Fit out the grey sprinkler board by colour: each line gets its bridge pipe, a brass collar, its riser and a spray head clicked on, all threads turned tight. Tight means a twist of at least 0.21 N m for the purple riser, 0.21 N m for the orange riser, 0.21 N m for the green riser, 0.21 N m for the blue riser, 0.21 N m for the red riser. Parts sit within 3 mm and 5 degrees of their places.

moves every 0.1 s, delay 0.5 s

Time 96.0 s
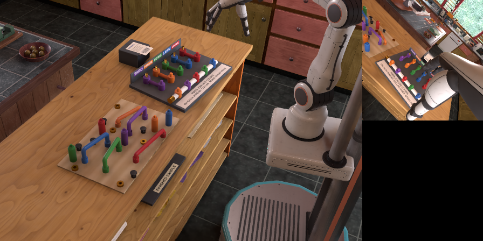C541 R564729675500600499402500522136t521485675i530648677m506649678r482650673l460647646e645655583

hold
B505500500
B517499500
B533498500
B546497500
B552496500
R499500500 B551496500
B543497500
B530499500
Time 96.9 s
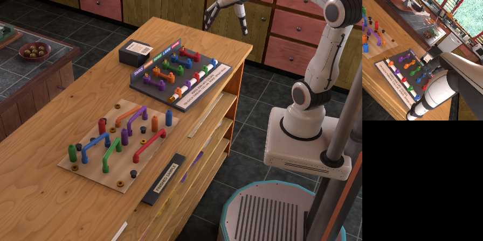C541 R558729676499600499402499522136t521484675i530648677m506649678r482650673l460647646e639655584

B513500500
hold
hold
hold
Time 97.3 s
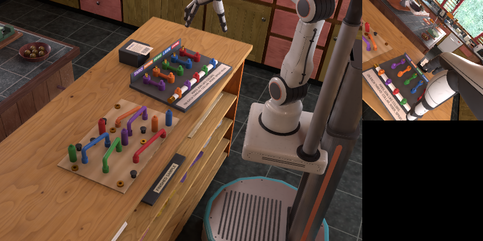C541 R536729683500600499402500522136t521484675i530648677m506649678r482650673l460647646e618655591

hold
hold
hold
hold
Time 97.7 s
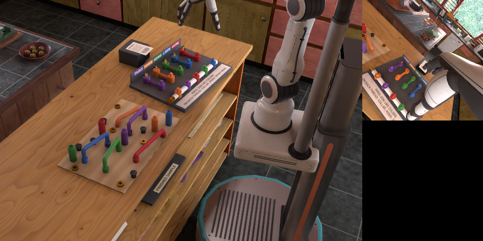C541 R534729683500600499402500522136t521484675i530648677m506649678r482650673l460647646e615655591

hold
Ri501500500r500491501l500499501
Ri502500500m502500500r500454496l502475509
Ri503500500m503500500r502414462l507431500
Rr503425433l510413463
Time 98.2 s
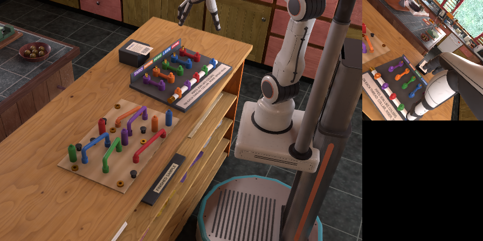C541 R533729683500600499402500522136t521484675i530648677m506649678r482650673l460647646e615655591

Rr503461431l507441435
Rl502481443
Ri501500500l500500473
Rr500500497
R497501495t500505501i500492501m500495500r500500498l501500497
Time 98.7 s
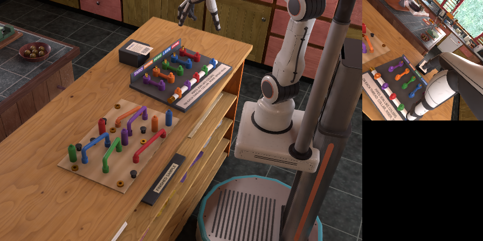C541 R533729683500600499402500522136t521484675i533648677m508649678r484564635l467575643e615655591

R489504486500501499500t500510501i500487501m500489500
R480507476500503497500t500511501i500487500m500488500
R472509466499503496500t500513500i500489500m500488500
R468511460499503496500t500512500i500488500m500488500
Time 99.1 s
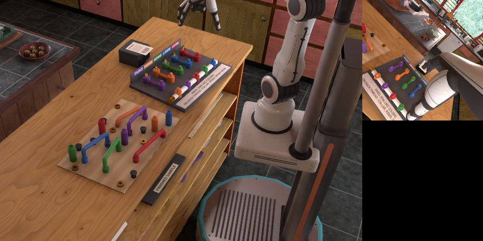C541 R533729683500600499402500522136t521484675i534648677m509649678r486557596l469555586e615655591

R467512458499504496500t500512500i500487500m501488500
R468512456500504497500t500513500i500488500m501488500
R470512455500504498500t500512500i500488500m500488500
R472512454499504499500t500511500i500488500m500488500
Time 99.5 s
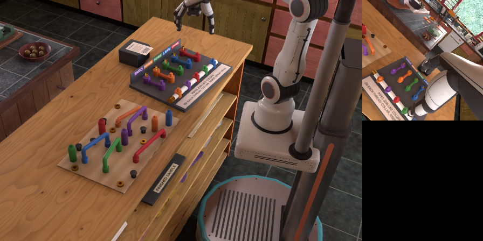C541 R525732674504600498403504525115t522497677i533632678m508636678r486557594l470555585e617656590

R473512453499504499500t500510500i500488500m500488500
R476513452499504499500t500510500i500488500m500488500
R478513451499504500500t500509500i500488500m500488500
R480514450499504500500t500509500i500488500m500488500
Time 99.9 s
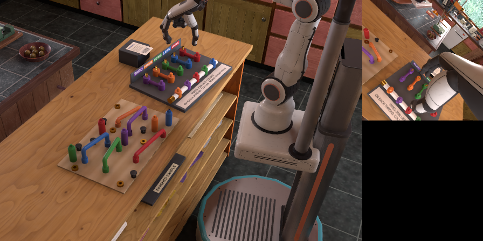C541 R512737658510599497405510530087t522512677i533618678m509622678r486557594l470555585e619656591

R483513449499504501500t500510500i500495500m500488500
R485513448499505502500t500510500i500495500m500495500
R487513448499505502500t500510500i500497500m500495500
R489513448500504502500t500507498i500493498m500495498r500500498l500500499
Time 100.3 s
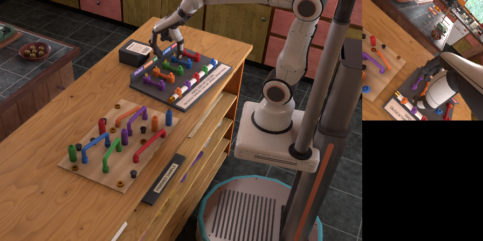C541 R499744635513599496408514537055t522526677i533600678m509604678r486557594l470555585e618655595

R491513447500504503500t499500500i500499500m500498500r500500499l500501500
R494512447500504503500t500499500l500500501
R497512447500504503500t501515497i499494499m500494498r500500498l500500498
R499513446501504504500t500500501i500501500m500499500r500500501l501500500
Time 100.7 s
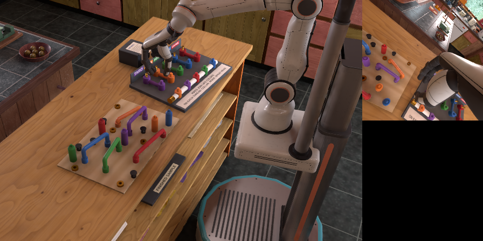C541 R491750613512599495411513543034t522538677i533592678m509594678r486557594l470555585e615655597

R500515446501504504500t500502500i500499500m500498500r500500501
R501519450500503504500t499494502i501504501m500503502l500500501
R501525456500503504500
R502527467500503503500
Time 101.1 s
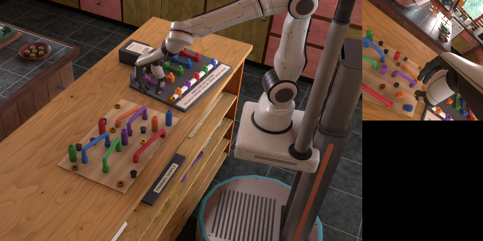C541 R487755589508600497413508549026t522543676i533589678m509590677r486557593l470556584e610655597

R501525482m500501500
R501518494
R501508499499500500500
hold
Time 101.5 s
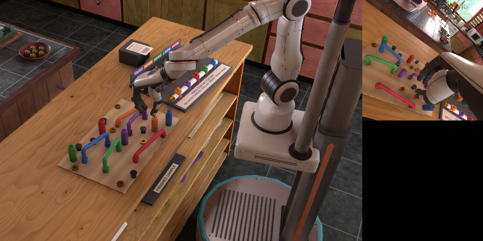C541 R486762570502600500415502553026t521543676i534590678m509590678r486557594l470556584e604656595

hold
hold
hold
hold
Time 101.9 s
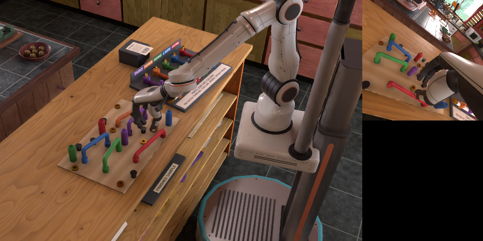C541 R486772562500600500417500555028t521542677i534590678m509591678r486557594l469556584e596657590

R501498502
hold
R501499502
hold
R501499501
R501500501
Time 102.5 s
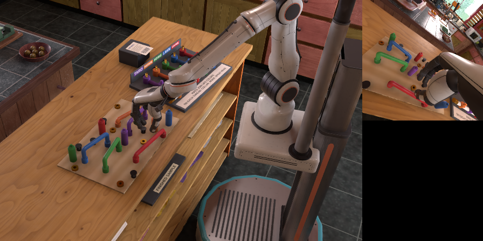C541 R486772562500600500417500555028t521542677i534590678m509591678r486557594l469556584e596657590

R503507501
R504516501
R505523500
R505526500
R504526501
R502524501
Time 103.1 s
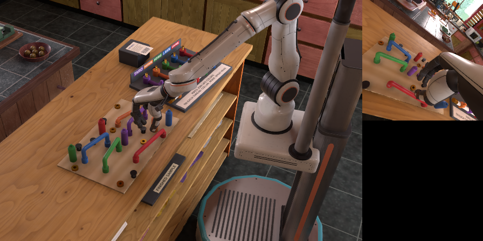C541 R486772562500600500417500555028t521542677i534590678m509591678r486557594l469556584e596657590

R501520501
R501517501
R501510501
hold
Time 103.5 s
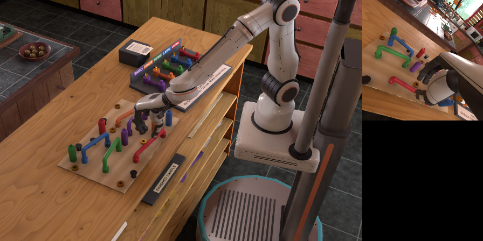C541 R488781562501600500417500555028t521542677i534590678m509591678r486557594l469556584e593658588

hold
Rt500503500i500498500m500497500
Rt500506500i500495500m500495500
Rt500506500m500495500
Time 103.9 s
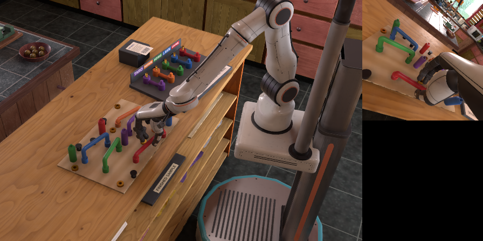C541 R488791562501600500417500555028t521542677i534590678m509591678r486557594l469556584e587659585

Rt500505500i500495500m500494500
Rt500505500i500495500m500494500
Rt500505500i500495500m500494500
Rt500502499i500499499m500498499
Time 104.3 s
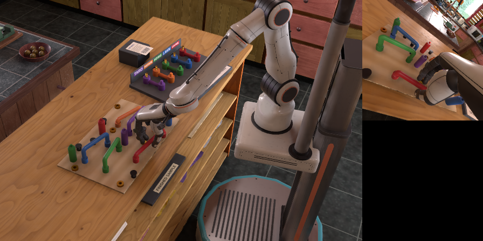C541 R488792562500600500417500555023t521545677i534588678m509588678r486557594l469556584e587659585

Rt501512496i499495498m499495497r500500498l501500499
Rt502524491i498490496m499490494r500500496l501501496
Rt503532488i497485495m499485493r500500496
R501498501r500500496l501501496
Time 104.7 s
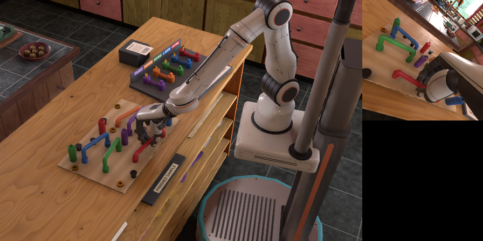C541 R488791562500600500417500555013t521549678i534583678m509583679r486557594l469556584e587659585

R501489501r500500496l501501497
R500477502r500500496l501501497
R499463506r500501496l500501497
R497456512r499501496l500500497
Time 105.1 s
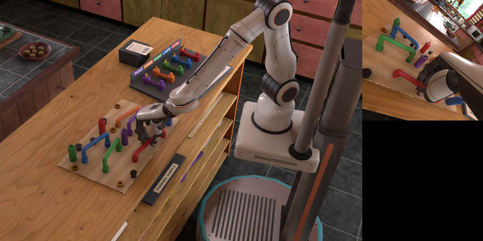C541 R488792562500600500417500555010t521551676i534583678m509582678r486557590l470556581e587659585

R492457522499498499500r499501496l500501497
R487462533499497498500
R484473542498496497500r500501497l500501497
R482482547498495497500
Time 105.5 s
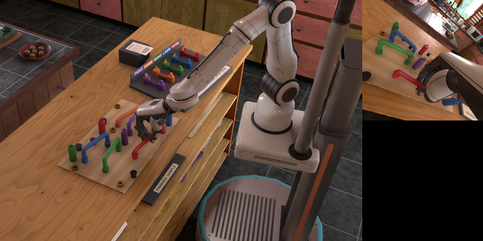C541 R488782563500600500417500555010t521551676i534582678m509582678r487557585l470558577e593658588

R481491550499495497500r500502498l500501498
R481496551499495497500
R484499552499496498500
R487499553500496498500r499502499
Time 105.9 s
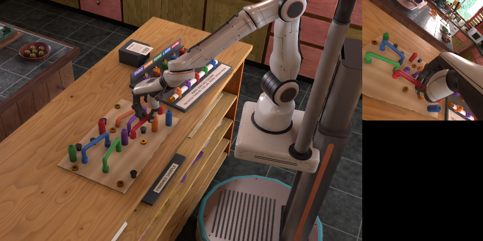C541 R483767576503600498414504551010t521551676i534582678m509582678r486558581l469559574e601656594

R492500553500495499500
R495501554500494500500
R499500554501494500500
R502500555501495499500
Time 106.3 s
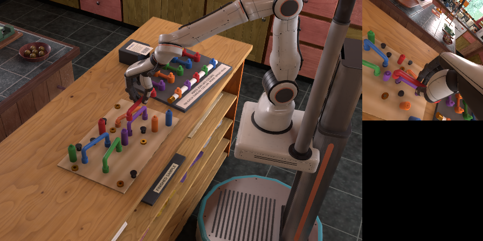C541 R476764598508600495411510545010t521551676i534582678m509582678r486560579l469560572e597656597

R507499554501495499500
R511500553500494500500
R515500552501494501500
R519500550502495501500
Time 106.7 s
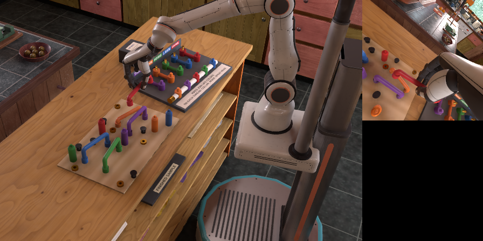C541 R474765618510599494408512538010t521551676i534582678m509582678r486561579l469560572e594657600

R524500547501495502500
R528500545501494502500
R531499544501494501500
R534500542501494501500
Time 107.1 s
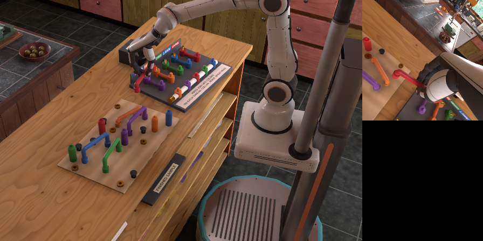C541 R479765644511599495405512529010t521551676i534582678m509582678r485561579l469560572e592658606

R537501540501495502500
R540501537501495503500
R542500535501495503500
R543500532501496502500
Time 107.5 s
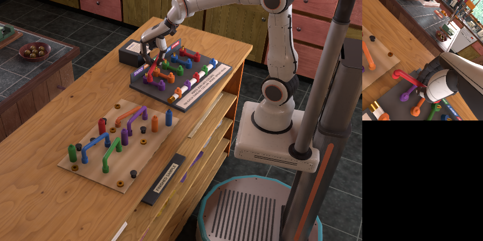C541 R490765664509600497403509521010t521551676i534582678m509582678r485561579l469560572e595657609

R544502531501496502500
R545505529501496502500
R542510528500495502500
R537515525500495502500
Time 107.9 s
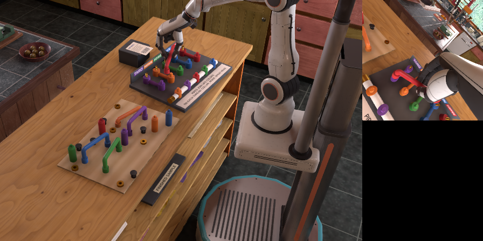C541 R507765680504600498401504513010t521551676i534582678m509582678r485561579l469560572e600657611

R526518517500496501500
R514518508
R504511502
R501504499
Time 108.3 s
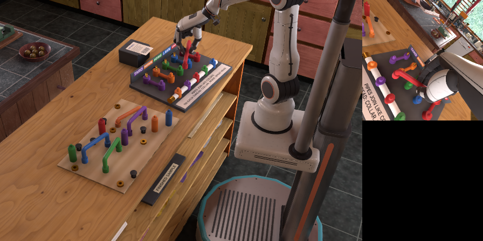C541 R526767693498600500400498507010t521551676i534582678m509582678r485561579l469560572e603657614

hold
hold
hold
hold
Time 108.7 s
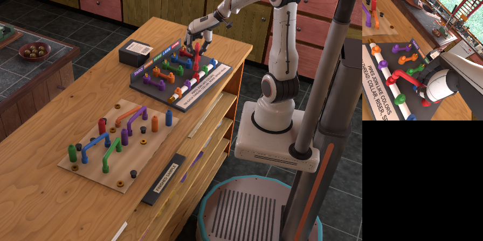C541 R534774698497600499400497504010t521551676i534582678m509582678r485561579l469560572e603658620

R500499499
R500499498
hold
R500500499
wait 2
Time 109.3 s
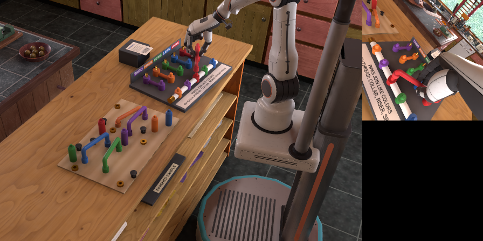C541 R534774697497600500400497504010t521551676i534582678m509582678r485561579l469560572e603658620

hold
R501502499500499500500
R502504499
R502505499
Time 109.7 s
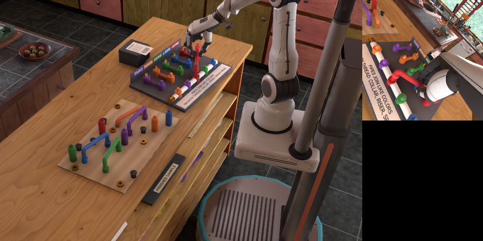C541 R534775697497600500400497504010t521551676i534582678m509582678r485561579l469560572e603658620

R501505499
R501505499
R501505499
R500505500
R500505500
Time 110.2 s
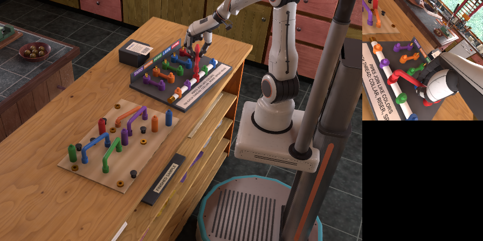C541 R534776697497600500400497503010t521551676i534582678m509582678r485561579l469560572e602659620

R500505499
R500505499
R500505499500499500500
R500505499
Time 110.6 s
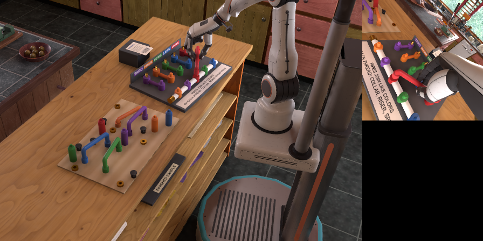C541 R534778697497600500400497503010t521551676i534582678m509582678r485561579l469560572e602659622

R501505500
R501505499
R500507499
R500499500
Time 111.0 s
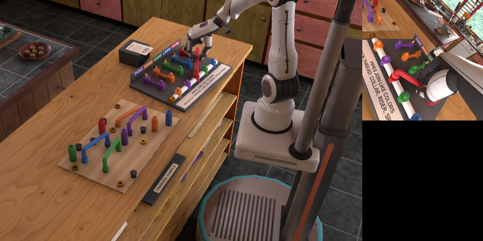C541 R534781697498600499400498503010t521551676i534582678m509582678r485561579l469560572e601659623

hold
hold
hold
R500500499
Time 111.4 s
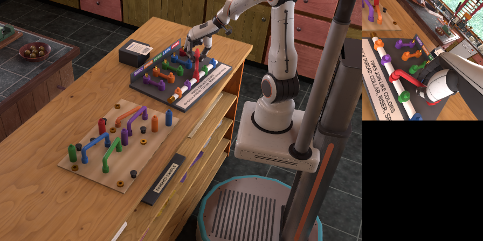C541 R534782697497600499400497502010t521551676i534582678m509582678r485561579l469560572e601660624

hold
Rt502523492i498489496m499489495
Rt501508498i499496499m500496499
Rt500499500i500501500m500501500
Rt500499500i500501500m500501500
Rt500499500i500502500m500502500
Rt500498500i500502500m500502500
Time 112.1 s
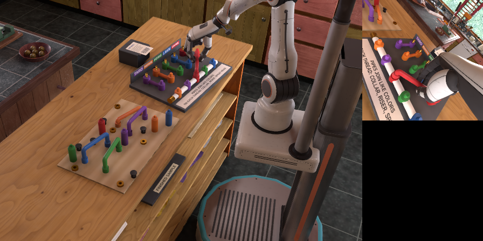C541 R534781697497600499400497502013t521549677i534584678m509583678r485561579l469560572e601660623

Rt500495500i500506500m500506500r500499502l500499502
Rt500493500i500506500m500506500
Rt500495500r500499507l501497507
Rr500499505l501497509
Rr500498509l501498507
Rl500501504
R501497499r500499506l501500502
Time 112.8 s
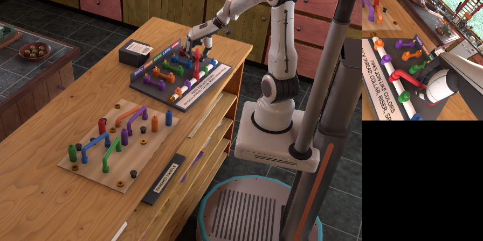C541 R534782697497600499400498502024t521544677i534589678m509589678r486560581l468559573e601660624

R500488498l501500502
R497478495r500500502
R487473484500501499500r500500501l501499501
R477474472500502497500
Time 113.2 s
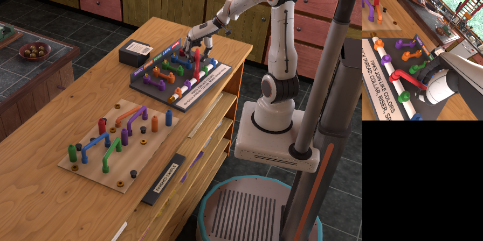C541 R534782697497600499400497502028t521542677i534591678m509591678r486558589l469556582e601660624

R469482464500502496500
R465490460500502496500
R465497458500502497500
R465499457500502497500
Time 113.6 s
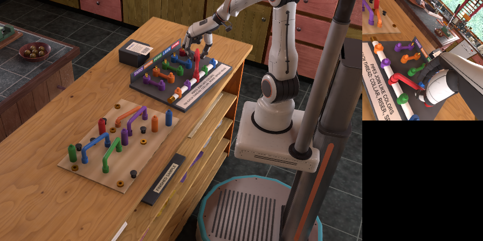C541 R532774694498600499400498503028t521542677i534591678m509591678r486557593l470556584e603658618

R467501457500503497500
R467501456500503498500
R469501456499502499500
R471501455499502499500
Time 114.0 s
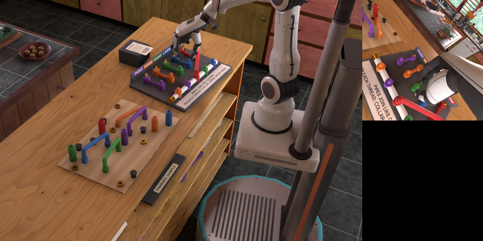C541 R517769678504600499400504506028t521542677i534591678m509591678r486557593l470555584e603656609

R472502455500502500500
R472501454500502500500
R473501452499503500500
R474501453499503500500
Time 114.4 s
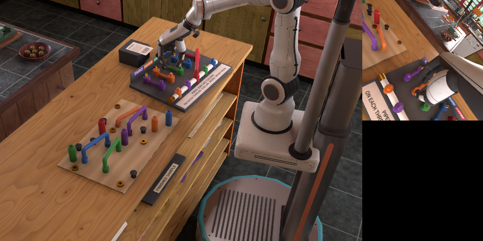C541 R502770659510600499401510510028t521542677i534591678m509591678r486557593l470555584e602656605

R476502453499502500500
R477502451499502500500
R478501450499503501500
R479501450
